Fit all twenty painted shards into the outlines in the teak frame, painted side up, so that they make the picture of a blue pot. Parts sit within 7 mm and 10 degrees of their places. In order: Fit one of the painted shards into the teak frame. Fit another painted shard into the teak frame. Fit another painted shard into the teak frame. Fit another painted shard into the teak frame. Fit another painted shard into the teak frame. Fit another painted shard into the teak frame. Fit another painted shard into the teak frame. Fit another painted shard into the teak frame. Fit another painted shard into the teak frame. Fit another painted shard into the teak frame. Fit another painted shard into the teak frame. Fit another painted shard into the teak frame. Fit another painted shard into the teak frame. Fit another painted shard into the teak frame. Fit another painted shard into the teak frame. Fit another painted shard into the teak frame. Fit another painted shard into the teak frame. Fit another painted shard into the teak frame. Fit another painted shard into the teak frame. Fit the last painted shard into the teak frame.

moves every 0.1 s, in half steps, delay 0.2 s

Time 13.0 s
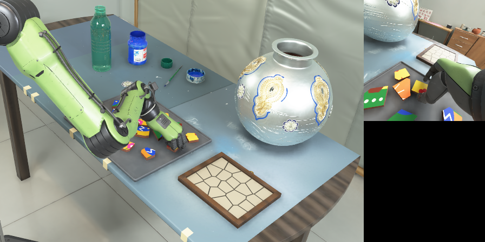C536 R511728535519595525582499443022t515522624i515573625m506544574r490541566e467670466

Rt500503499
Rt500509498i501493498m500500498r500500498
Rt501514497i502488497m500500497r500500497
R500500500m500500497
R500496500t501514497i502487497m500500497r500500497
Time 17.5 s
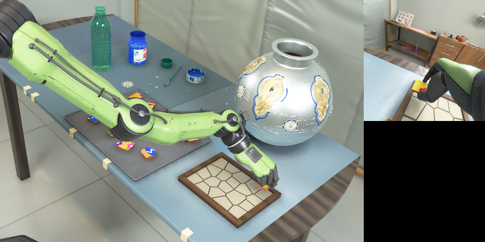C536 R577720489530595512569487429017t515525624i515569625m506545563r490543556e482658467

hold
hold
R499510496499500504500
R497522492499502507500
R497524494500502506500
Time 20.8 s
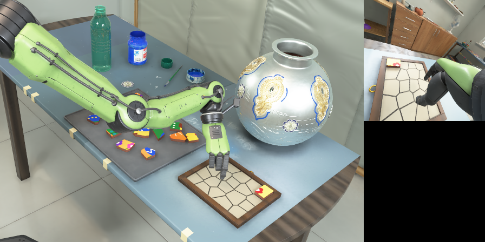C536 R544718497510599495513494401032t515514625i515579625m506543574r490540566e478662479

B500500501
B500500510
B500500527
R500498503 B500500545
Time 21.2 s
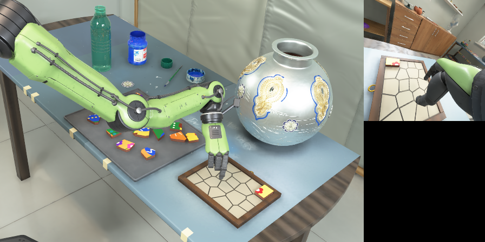C536 R544718497509600495513494401032t515514625i515579625m506543574r490540566e478662480

R497498506 B500500558
B500500564
B500500562
B500500553
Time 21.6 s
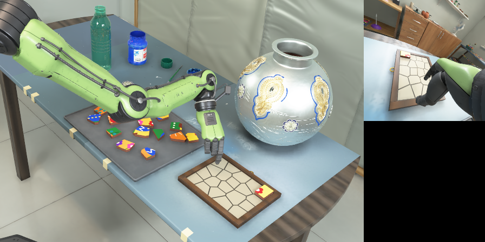C536 R540718518509600497524494403032t515514625i515579625m506543574r490540566e477662493

B500500539
R501500499 B500500521
hold
R503500497
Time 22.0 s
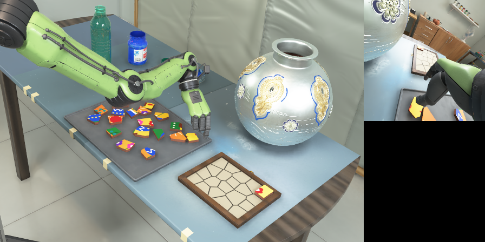C536 R530717546510600498540494409032t515514625i515579625m506543574r490540566e472662511

hold
hold
hold
R480526511503516506500
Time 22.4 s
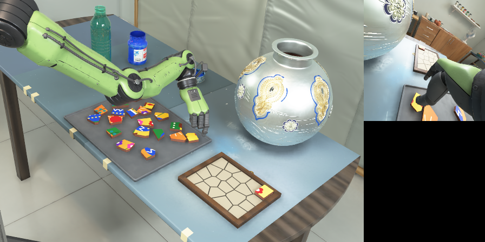C536 R530718546510600498540494409032t515514625i515579625m506543574r490540566e472662511

R463550520503528511500
R469544517503520508500
R489524506503508503500t500502500i500499500
R499516499t501506500i501495500r500500499
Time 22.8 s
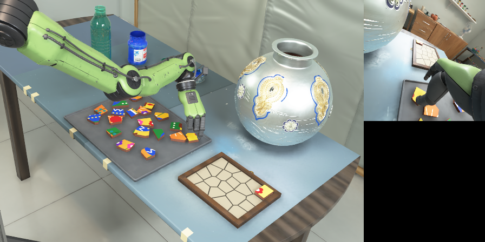C536 R525724549504600498529497404032t515514625i515579625m506543574r490540566e469661518

R501516499t500504500i500497500r500501500
R501512501t500510500i500489500r500500501
Rt500503499i500496499r500500501
R500502500500500500500t500509498i501491498m500500498r500500498
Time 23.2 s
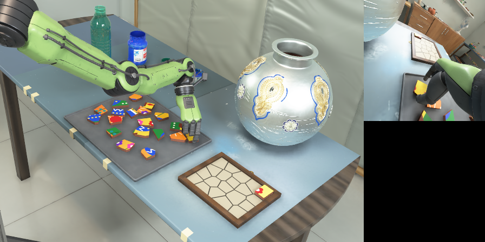C536 R525727549504600500527499404027t515518625i515576625m506543574r490540565e469661520

Rt500508498i501491498m500500497r500500497
Rt501511498i501490498m500500497r500500497
Rt501511498i501490498m500500497r500500497
R499498501t501512498i501489498m500500497r500500497
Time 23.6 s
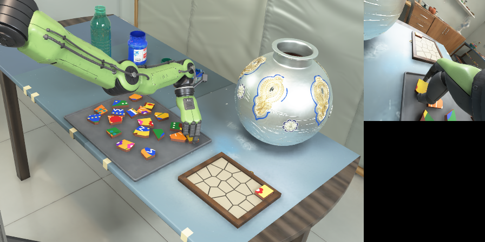C536 R525728549504600500527499404022t515521624i515572625m506543572r490540564e469661520

R500494500m500500497r500500497
R500490500t501512498m500500497r500500497
R500482500497500500500i502488498m500500497
R499472499496498499500m500500497r500501497
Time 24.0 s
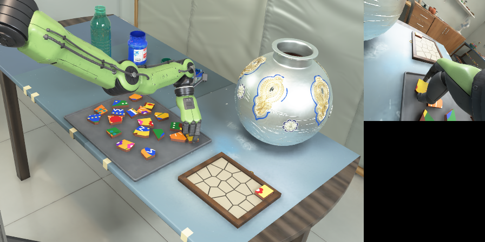C536 R525728549504600500527499404021t515522624i515572625m506543569r490540561e469661520

R499456487492494500500
R499448473486488500500t501512498m500501498r500501498
R497466466487484499500
R499488467490482499500m500501498r500501499
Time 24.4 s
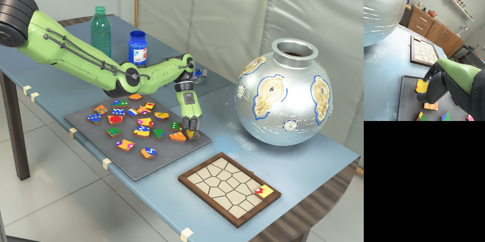C536 R525722548504600497529495404021t515522624i516572625m506543565r490541557e470661517

R499500482494488500500
R500500494
hold
hold
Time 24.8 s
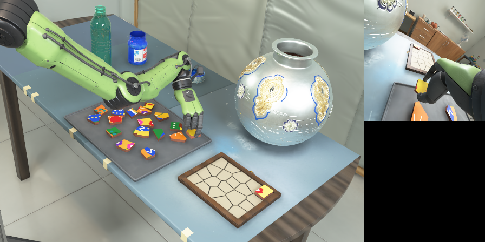C536 R525718541506599490540488409021t515522624i516572625m506545563r490542556e471664508

B500500499
B500500490
B500500473
R500500497 B500500454
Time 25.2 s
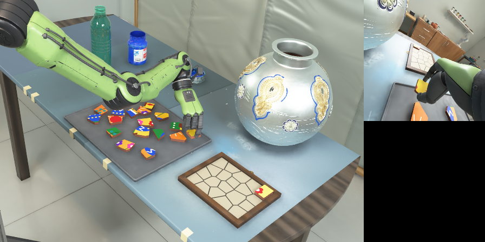C536 R525717541506599490540488409021t515522624i516572625m506545563r490542556e471664508

B500500443
B500500440
R500500500 B500500444
B500500456
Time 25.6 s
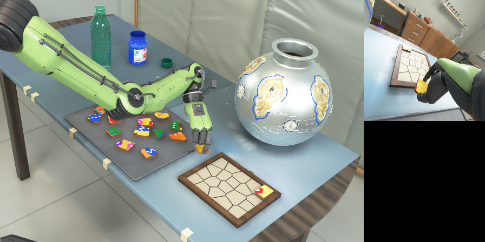C536 R534718515504599489524488404021t515522624i516572625m506545563r490542556e475664491

B500500474
R499498501
R497498503
hold
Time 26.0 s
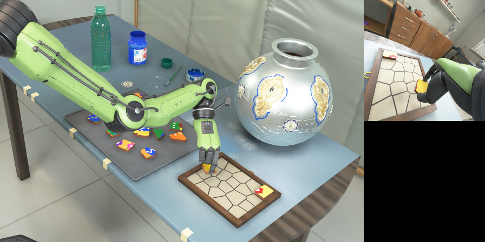C536 R537718500503599489516488402021t515522624i516572625m506545563r490542556e477664482

hold
hold
R521494487499494501500t502512498r500501500
R547490473500486503500
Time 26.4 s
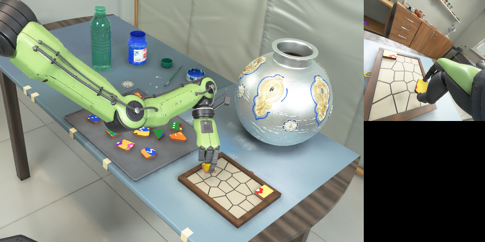C536 R536718501503599489516488402021t515522624i516572625m506545563r490542556e476664482

R578490456499474504500
R596494444500464503500
R605502438500456500500
R602512441501452499500
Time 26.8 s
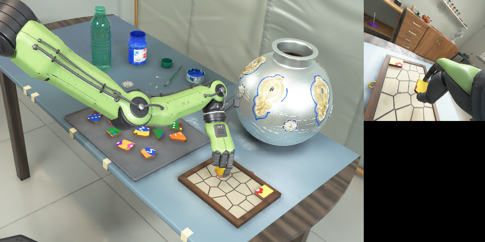C536 R551716492502599489533489406021t516522624i516572625m506545563r490543556e481658479

R579516455501458496500
R554514469500470494500
R525510483500484494500
R508502494500494497500
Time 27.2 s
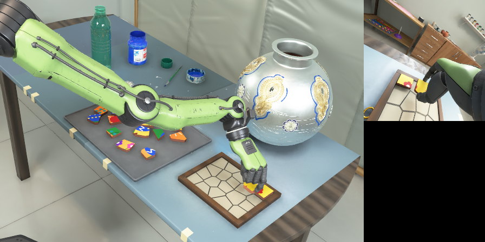C536 R567719483506599491557489419021t516522624i516572625m506545563r490543556e485654477

hold
hold
hold
hold
hold
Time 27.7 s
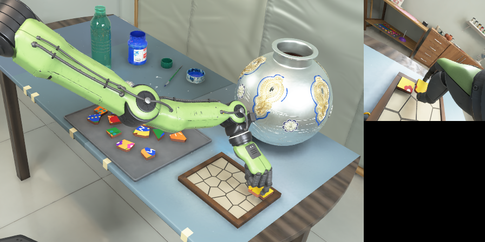C536 R570719482508599491561488421021t516522624i516572625m506545563r490543556e485654476

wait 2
R499514496503500506500
R499528493504500510500
R497526494504498507500
R499518499503500503500
R499512499503500500500
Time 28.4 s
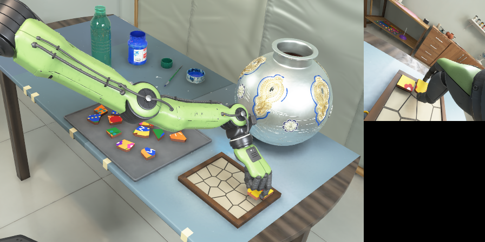C536 R569722481504600493561492421021t516522624i516572625m506545563r490543556e485653479

R500510500
R501506501503500497500
Rt500509498i500491498
R501500501t500503500i500497500
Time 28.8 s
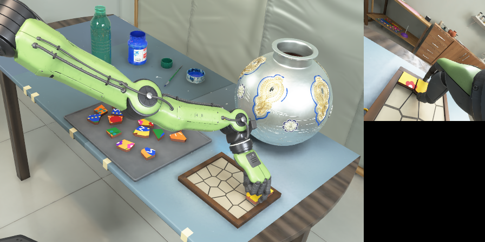C536 R569726481503600495561494421021t516522624i516572625m506545563r490543556e486653481

R500504500t500499500i500501500
R500502500500500500500t500498500i501502500
R500500500t500497500i500503500
R500498500t500497500i500503500
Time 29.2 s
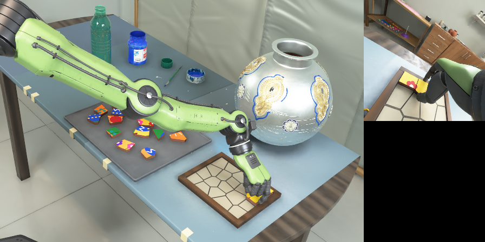C536 R569726481504600496561494421023t516520625i515573625m506545563r490543556e486653481

Rt500497500m500500502r500499501
Rm500499506r500498505
R500494500r500497507
R500488500499500501500t499500500m500500506r500498506
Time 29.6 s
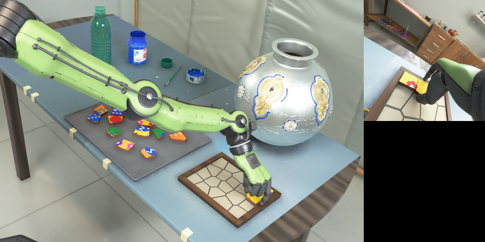C536 R570726481504600496561494421028t516517625i515576625m506545564r490543557e486653481

R499480501496500501500t499500500m500500506r500499505
R496474507492498503500t499496500i499504500
R476466532486490508500t500494500i500507500m500500503r500500502
R449464559480480517500i500506500
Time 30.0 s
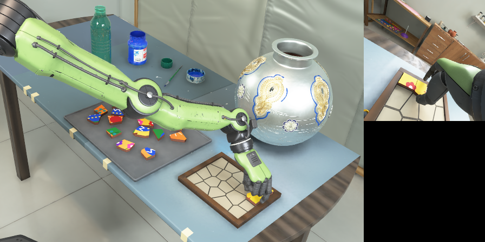C536 R570724481503600495561494421028t515517625i515576625m506544571r490540564e486652481

R429474579482472518500
R419488583487468518500
R416496583491464517500
R416496583494462514500
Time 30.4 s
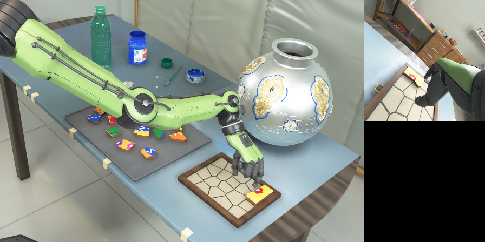C536 R560717491496598483572491431037t515511625i515583625m506544574r490540566e483657476

R415496582500462511500
R415498582504460510500
R416502583508458506500
R416502583513456504500
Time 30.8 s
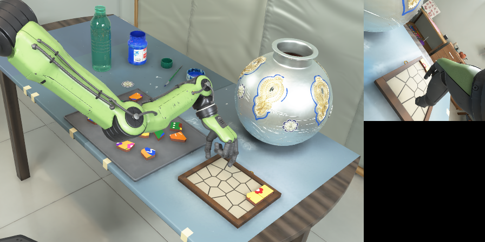C536 R542716508492597477588496453037t515511625i515583625m506544574r490540566e476665473

R416504583516456504500
R416506583518458504500
R416508583523458503500
R415508582527460501500
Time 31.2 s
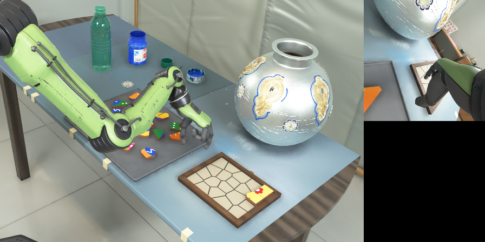C536 R522716527496599484599502488037t515511625i515583625m506544574r490540566e466674470

R416510581528462500500
R418510579530464501500
R416512581533466501500
R418514576533470501500
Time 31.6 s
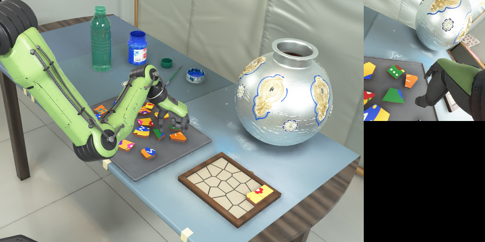C536 R504717544497600502598502518037t515511625i515583625m506544574r490540566e456681468

R431510561528478503500
R449508542521486501500
R472504523513492501500
hold
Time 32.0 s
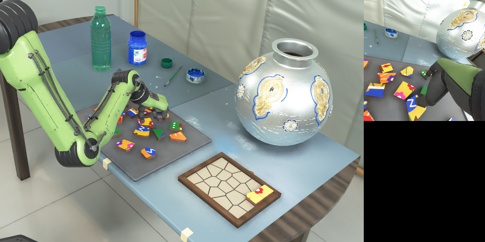C536 R489719559493597523593498536037t515511625i515583625m506544574r490540566e445686469

hold
R499502501
R499504504
R493518516500498503500
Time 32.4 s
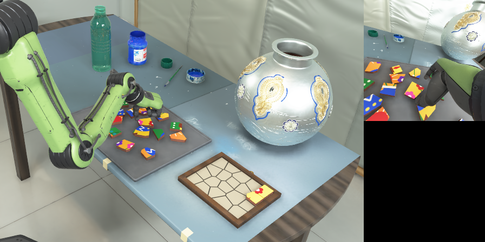C536 R486720561493596526592497538037t515511625i515583625m506544574r490540566e445686468

R489532525501496504500
R491530520
R499522507501498501500t500502500i500497500
R500518500t500506500i500495500
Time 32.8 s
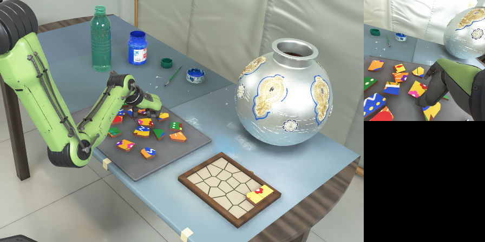C536 R485723564490596526592499540037t515511625i515583625m506544574r490540566e442687471

R500516500501500501500t500504500i500497500
R500512500t500510500i500491500
Rt500504500i500495500
Rt500503500i500495500
